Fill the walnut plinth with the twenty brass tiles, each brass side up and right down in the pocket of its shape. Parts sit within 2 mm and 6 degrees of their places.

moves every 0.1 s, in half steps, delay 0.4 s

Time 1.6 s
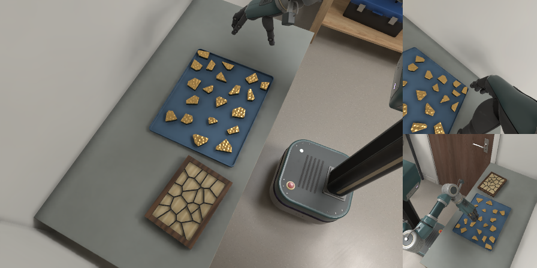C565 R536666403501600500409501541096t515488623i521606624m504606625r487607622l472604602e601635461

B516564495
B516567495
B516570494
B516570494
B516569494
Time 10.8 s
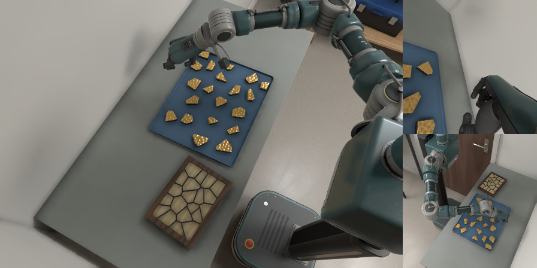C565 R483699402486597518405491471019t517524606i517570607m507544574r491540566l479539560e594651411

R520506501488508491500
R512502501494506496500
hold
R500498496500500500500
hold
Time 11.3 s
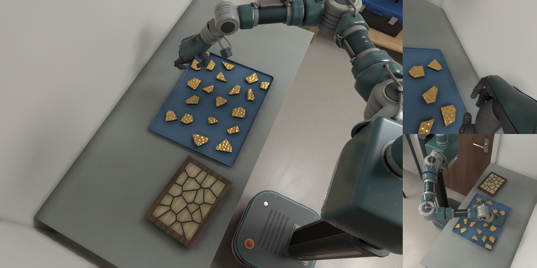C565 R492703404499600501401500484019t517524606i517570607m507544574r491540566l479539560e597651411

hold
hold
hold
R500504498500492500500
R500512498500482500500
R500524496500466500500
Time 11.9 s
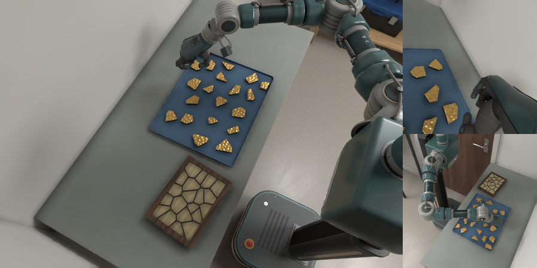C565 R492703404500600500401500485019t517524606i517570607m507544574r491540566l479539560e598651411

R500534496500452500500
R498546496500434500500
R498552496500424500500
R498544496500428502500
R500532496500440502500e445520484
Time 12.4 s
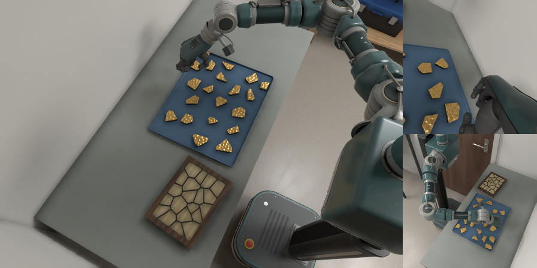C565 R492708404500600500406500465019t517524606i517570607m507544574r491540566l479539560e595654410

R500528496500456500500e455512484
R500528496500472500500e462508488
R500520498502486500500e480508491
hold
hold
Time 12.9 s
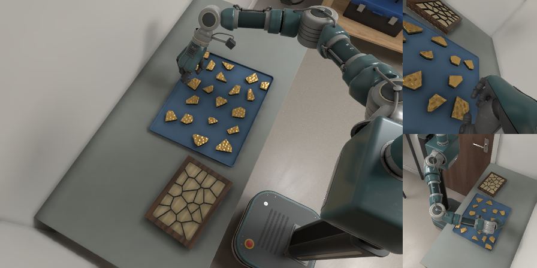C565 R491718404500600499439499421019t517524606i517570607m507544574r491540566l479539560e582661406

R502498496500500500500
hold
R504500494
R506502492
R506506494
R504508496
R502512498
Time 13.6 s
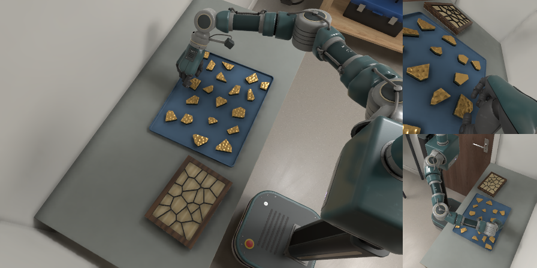C565 R491721404500600499444499417019t517524606i517570607m507544574r491540566l479539560e580662405

R500514496
R500514496
R500512496
R502508498
Ri500500501
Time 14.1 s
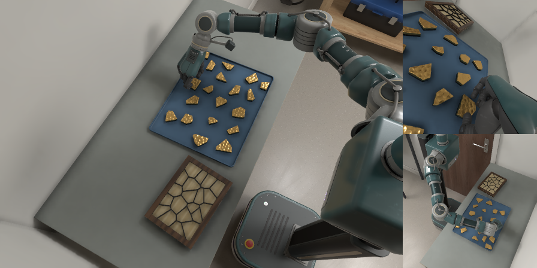C565 R492723403500600500444499417019t517524606i517570607m507544574r491540566l479539560e581663405

R502506498500500498500
hold
hold
R502500498i499500502
R502494498t500497501i499504502
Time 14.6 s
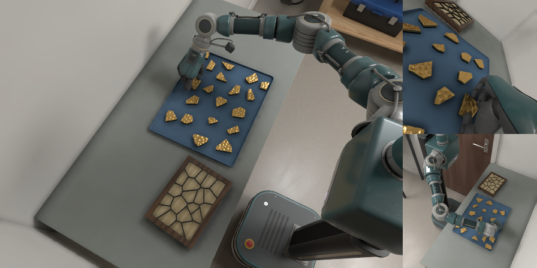C565 R492725403499600499444499417019t517524606i517570607m507544574r491540566l479539560e580663405

R502494498t498492501i498510501
Ri498511501
R502496496t499496500i499506500
R502498496i500500499
R500504496t501500500
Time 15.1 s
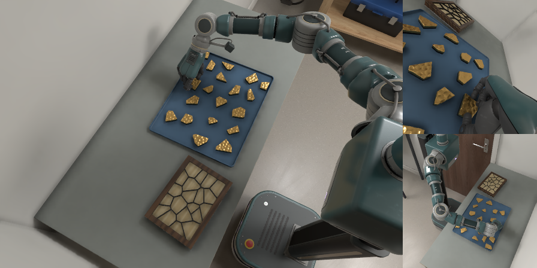C565 R492724403500600499444500417021t517522607i517572608m507544574r491540566l479539560e580663405

R500512496i500498499
R500510498i500499500
R502506498t500503499i500497500
Rt501505499i501495500
Rt501506499i501495500
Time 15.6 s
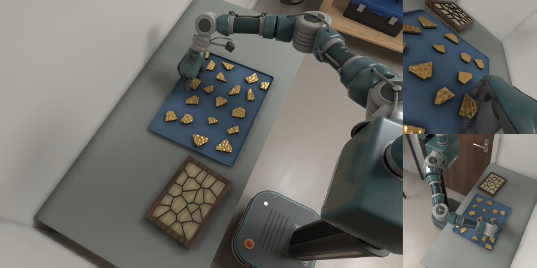C565 R492725403500600499444500417030t516516607i516579608m507544574r491540566l479539560e580663405

Ri501495500
Rt500504499i501495498m500499499r499500499l500501499
Rt500509498i501490496m500500497r500500497l501500497
Rt501514496i502486494r500500497l501500497
Rm500500497r500500497l501500497
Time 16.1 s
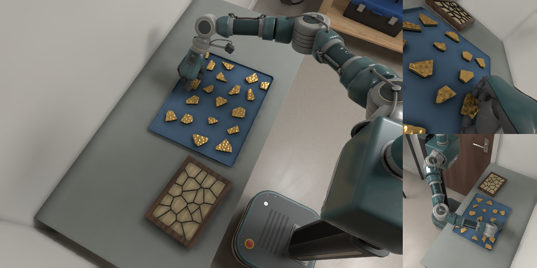C565 R492726403500600499444500417024t517520606i517574608m507544574r491540566l479539560e580664405

Rt501515496i503485495m500500497r500500497l501500497
Rt501515495m500500497r500500497
R500496496m500500497r500500497l500500498
R500492496i502485494m500500497r500500497l500500498
R500486496
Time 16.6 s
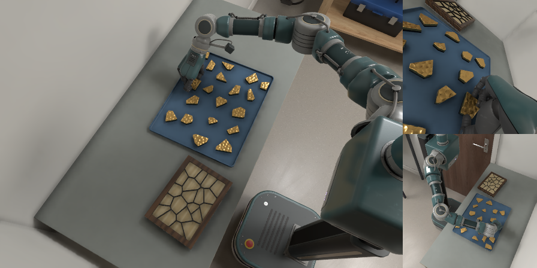C565 R492726403500600499444500417024t517520607i517574607m507544570r490540562l479539556e580664405

R502478496m500500497r500501498l500501498
R503470486500496500500
R501464474500488500500
R500462452500476500500m500501498r499501499l500501499
R499464430500466500500e480488497
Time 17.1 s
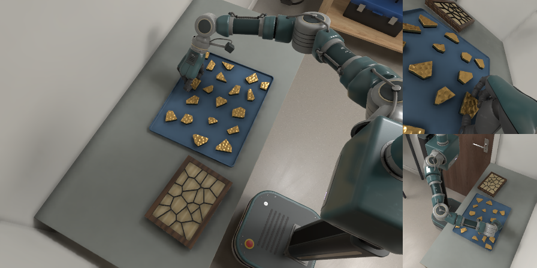C565 R492724403500600499444500417023t517521607i517574608m507544566r491540558l479539552e581663405

R500470404500452500500e468490493
R501476386500442500500r500501499l500501500e457496486
R499486374500438500500e445504478
R500494370500436500500e433510469
R500500370500434500500e430510463
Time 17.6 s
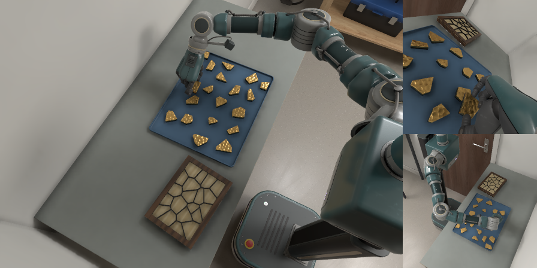C565 R492716392500600499460500408024t517521607i517574608m507545563r490541557l478541551e579661405

R502500370500434498500e426506457
R500500370500434498500
R500498370500434500500
R500502372500436500500
R501502378500440500500
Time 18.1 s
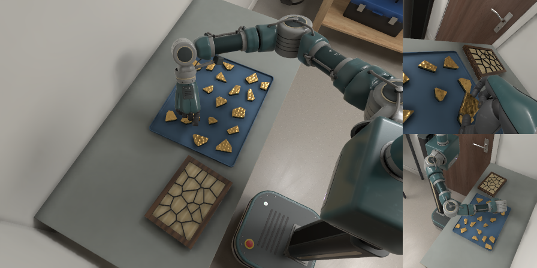C565 R492715357500600500521500402024t517521607i517574608m507545563r490542556l478542551e562662397

R503504396500448500500e433500431
R502506416500458500500
R501508442500470500500
R502510462498482500500
R501506482500492500500
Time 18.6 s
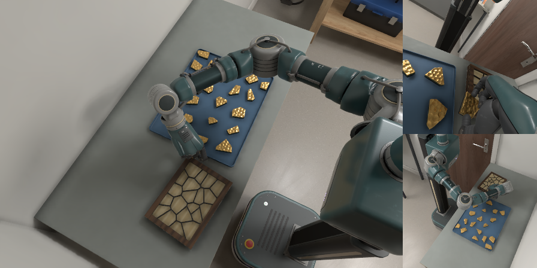C565 R492715327500600500569500427024t517521607i517574608m507545563r490542556l478542551e543664380

hold
hold
hold
R498500496498500500500
R494504496498498500500
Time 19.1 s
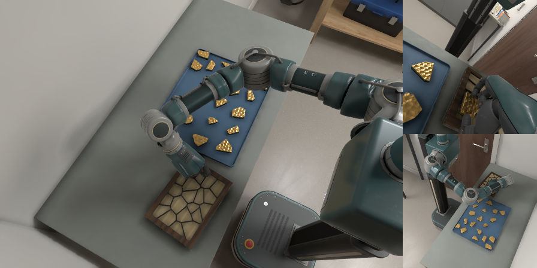C565 R492717318500600500579500439024t517521607i517574608m507545563r490542556l478542551e537664373

R494508496
R498510498
R502512498
R502514498
R502512498
R500510498
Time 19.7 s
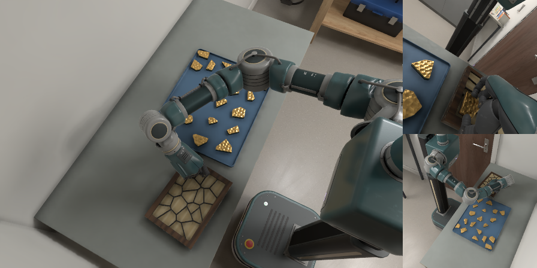C565 R491718318501600499579499439024t517521607i517574608m507545563r490542556l478542551e537665372

R500506498
R500506498
hold
hold
R502500498t500511497i502488496r500501500
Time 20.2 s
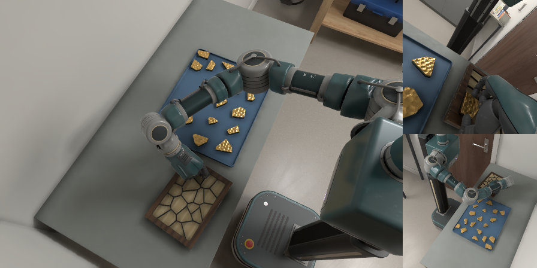C565 R491721318501600499579499439024t517521607i517574608m507545563r490542556l478542551e537666372

R502496498t500504499i501496499
R502488498t500499500i500501500r500499500
R500480500r500499500
R502474510500506500500t499498500i499503500
R501476522500512500500t499496500i499503500m500499504r500499502l500499501
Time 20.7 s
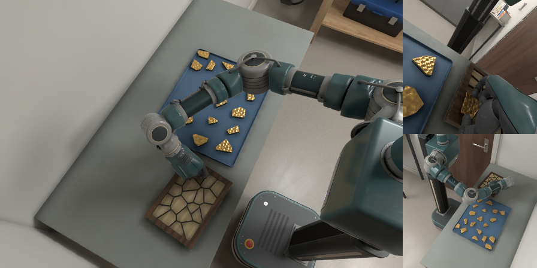C565 R492722318500600499579499439024t517520607i517574608m507545563r490543556l478542551e537666372

R502484546500522500500m500498507r500499506l500499503e524488539
R503494568500532500500t500502500i500497500m500499511r500499509l501498508e538492552
R506498598502544500500t500504499i500496499m500500507e557496567
R505500616500554500500t500502500i500498500m500501504e569498571
R504500630500560500500t500503499i500497499e575496569
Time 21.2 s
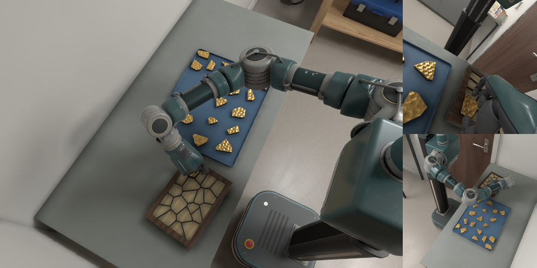C565 R491717323500600499574499433028t516517607i516577608m507544567r490541559l478541552e540664376

R504500634500560500500t501507499i501493498m500500497r500500497l500500498e575494561
R506498634502560500500t500499500i500499500m499500500r500500501l500500501e574492553
R506498634500562500500t500498501i499503501r500500501e568494545
R504498634500562500500m500500502e562492537
R504500634500562500500e555490530
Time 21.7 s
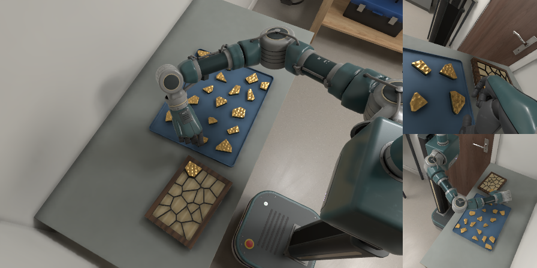C565 R492717353500600499536499407020t516522606i517571607m507544573r490541565l479539559e557663394

R504500634502562500500
R504500632502562500500
R504502630502560500500
R505508624502556500500
R503512606502548500500
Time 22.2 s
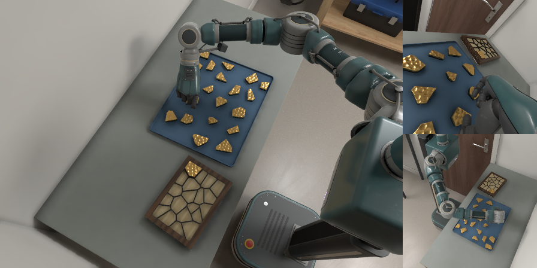C565 R493717388500600499482499402023t516521607i516574608m506544574r490540566l479539560e573660403

R504518584502538500500
R502522556502528502500
R503524534502518502500
R501516514502508500500
hold
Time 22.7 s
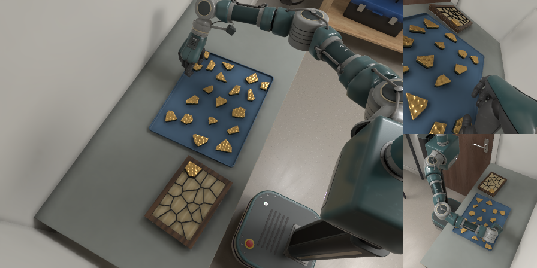C565 R493719418500600499441499420023t516521607i516574608m506544574r490540566l479539560e577661405

hold
hold
hold
hold
R502512498e490500496
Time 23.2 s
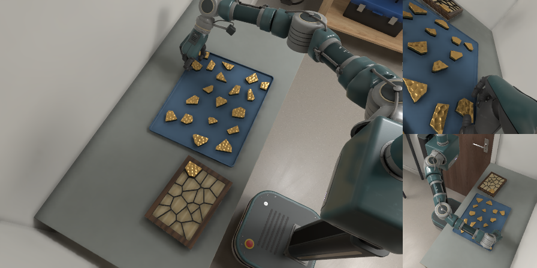C565 R493723423500600500434500425023t516521607i516574608m506544574r490540566l479539560e576662404

R502522498t501503500i501497500
R502520498t501505500i501495500
R502508496
Rt500500499i500495500
Rt500500499i500498499l500500499
Rt500505498i501494497m500500498r500500498l500500498
Rt501511497i502491496m500500497r500500497l501500497
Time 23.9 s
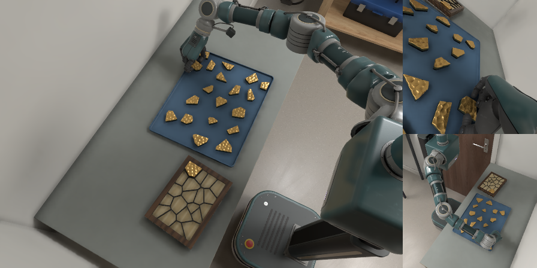C565 R494726423500600500434500425019t517524607i517570608m506544574r490540566l479539560e576663404

Rt501512496i502489495m500500497
Rt501513496i502487495m500500497r500500497l501500497
Rm500500497r500500497
R500496496m500500497r500500497l500500498
R500492496m500500497r500500497l500500498
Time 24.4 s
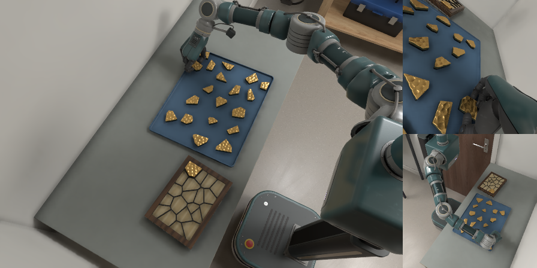C565 R494726423500600500434500425018t517523606i518569607m506544572r490540564l479539558e576663404

R500486496
R502478496t501514495m500500497r500501497l500501498
R501470486500498500500
R499464472500494500500m500500497l500501498
R494462448500486500500m500501498r499501499
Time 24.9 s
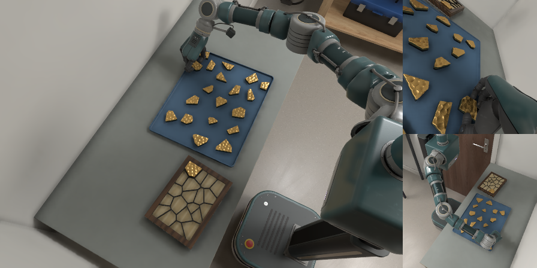C565 R493726423500600500434500425018t517523607i517569608m506544567r490540559l479540554e576662404

R491464426500480500500
R486470401500474500500e500494500
R485476383500470500500r500501499l500501499e492496498
R484486369500466500500e480500493
R482494363500464500500e469506487
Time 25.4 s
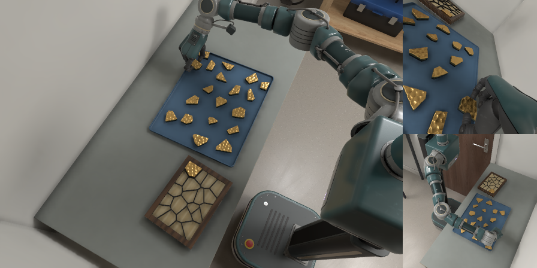C565 R493718416500600500439500421018t517523607i517568608m506545563r490542557l479541552e578660405

R482498363498464500500e459510482
R482500363498464500500e451514476
R482500363500464500500e445512472
R482498363500464500500e439512465
R484498363500464500500e434508461
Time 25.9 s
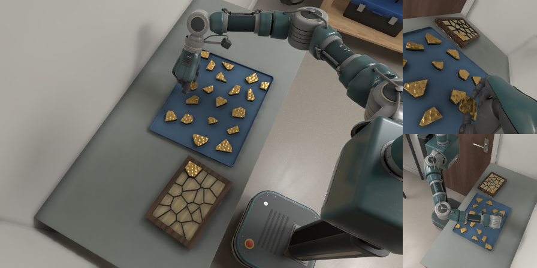C565 R489714386500600500464500407019t517523607i517568608m506545563r490542556l478542551e573660403

R482498363498464500500e430508453
R482498363498466500500e424506445
R482498363500466500500
R482498365500464500500
R484500365500464500500
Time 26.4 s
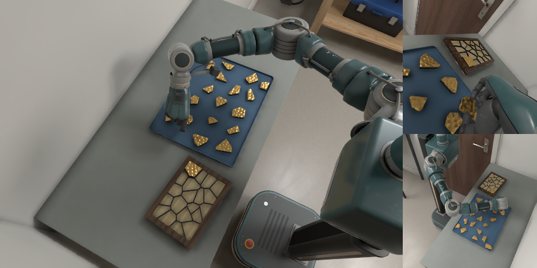C565 R484715352500600500495500400019t517523607i517568608m506545563r490542556l478542551e558662394

R484500363500464500500e424500409
R484500363500464500500e428496399
R482498367500466502500e433494391
R483502373500468502500e437480387
R487504391500472500500e451478394
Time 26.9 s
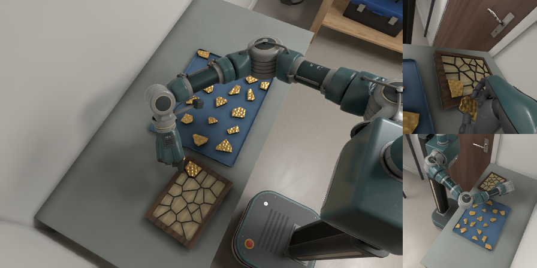C565 R480715318501600500526500403019t517523607i517568608m506545563r490542556l478542551e539664375

R490506413500478500500e464484406
R495510440498484500500
R496510462498490502500
R499508482
R502500496500498502500
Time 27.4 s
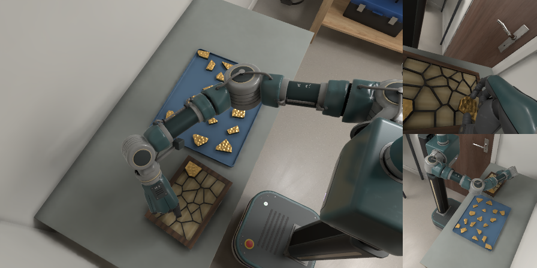C565 R476715289501600500550500414019t517523607i517568608m506545563r490542556l478542551e526660353

R504498500
hold
hold
hold
R502500502
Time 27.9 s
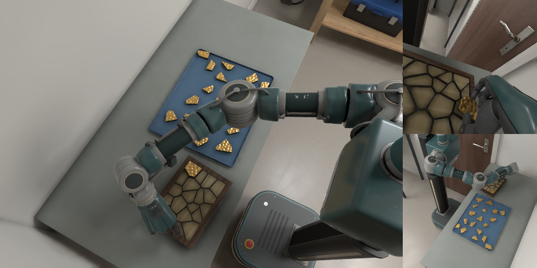C565 R474717280500600499558499418019t517523607i517568608m506545563r490542556l478542551e524661342

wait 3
R502502500
R502508500500498500500
R502512500
R502514498
R502512498
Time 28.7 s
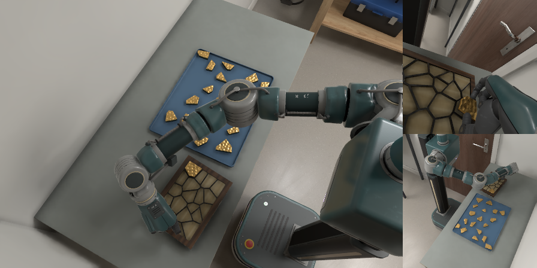C565 R474717280500600499558499418019t517523607i517568608m506545563r490542556l478542551e524661343

R502510500
R502508500
R502506500
hold
hold
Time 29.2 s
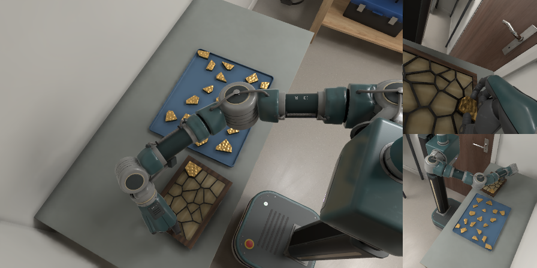C565 R474721280500600499558499419019t517523607i517568608m506545563r490542556l478542551e524662341

R502498500t500507498i501494498
R502494500t500499500i500499500
R502488500i500501500
R504480500t500498500i500502500
R508476508500506500500t500497500i500504500m500500502r500499502l500499501
R511476522500514500500t500499500m500499505r500497503
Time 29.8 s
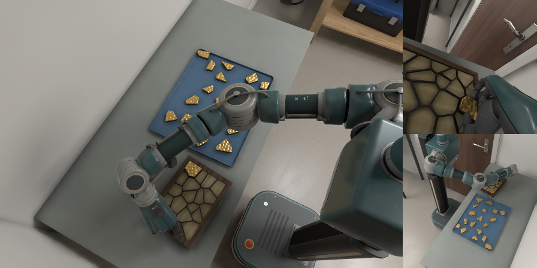C565 R474721280500600499558499419019t517523607i517569608m506545563r490542556l478542551e524663341

R518484545500526500500m500500506r500498506l500499504
R527492563500538500500t499499499i499503499m500500506l501497505e534500604
R538498586500552500500t499497499m500500505r500500503l501499506
R548498602500562500500i499503500m500499504r500500502
R553500614500570500500m500499503r500500502l500501503
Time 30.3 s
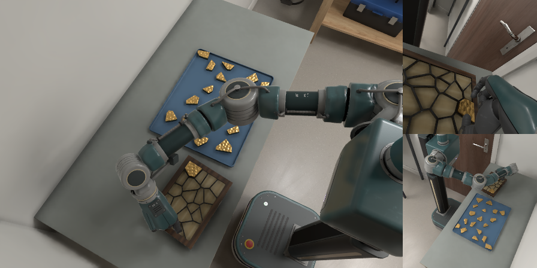C565 R475717283500600500553500415022t517521607i517572608m506544567r490540558l478541552e526662350

R553500616500572498500r500500502l500500502e612492633
R553500616498574498500r500500502e619484617
R551500616500572500500r500500502e624480601
R551500616500572500500e628480586
R551500616500574498500
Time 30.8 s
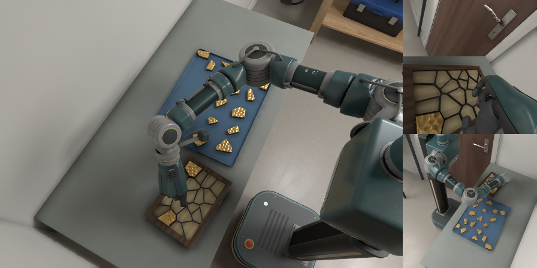C565 R486716308500600500505500400027t516518606i516576608m506543574r490540564l478540559e547662385

R551498616500574498500
R551500614500574500500
R551500614500572500500
R551502614500572498500
R549504614502572498500
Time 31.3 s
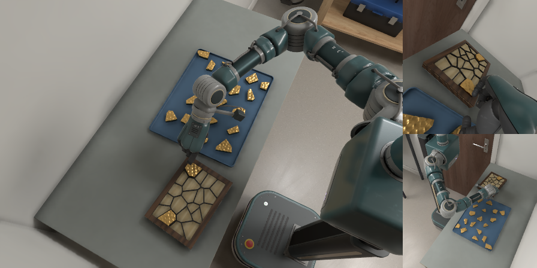C565 R498716338500600499444499417027t516518606i516576608m506543574r490540566l478539560e579656407

R545508608502568498500e596480504
R540512592500558500500e576480499
R531518573500548500500
R522524551502534500500
R515526531502522498500
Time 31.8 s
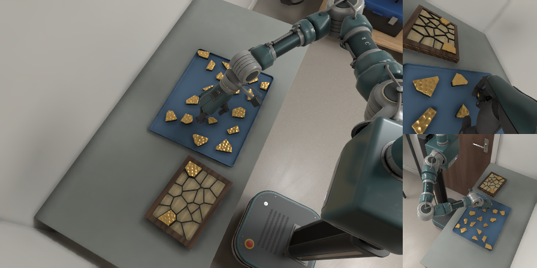C565 R510717365500600499408500461027t516518606i516576608m506543574r490540566l478539560e604653411

R507518512
R504506504500504500500
hold
R500498496
R500502496
